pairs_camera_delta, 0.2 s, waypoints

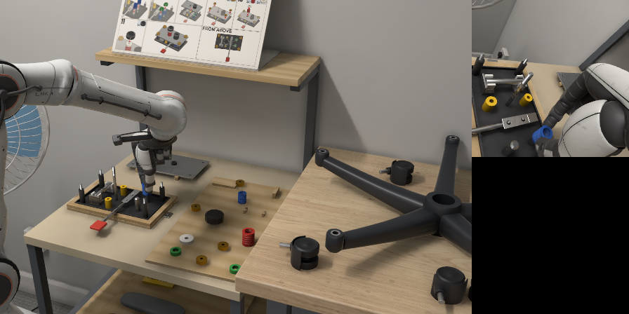R -232 68 1490, -3 87 50, -39 -47 79, 5, tips 22 50 176, 22 87 178, 9 64 89, -15 61 79, -31 60 72. Base. Camera 785, 1 -90 -44

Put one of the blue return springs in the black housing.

position x=+0 y=+10 z=+5 rotation rx=+0.1 ry=+0.0 rz=+0.0 grip=-5 thumb thumb_x=+2 thumb_y=+11 thumb_z=-3 index index_x=+1 index_y=-11 index_z=-3 middle middle_x=+0 middle_y=+0 middle_z=+0 ring ring_x=+0 ring_y=+0 ring_z=+0 little little_x=+1 little_y=+0 little_z=+0 | base forward=+0 left=+0 turn_left=+0.0
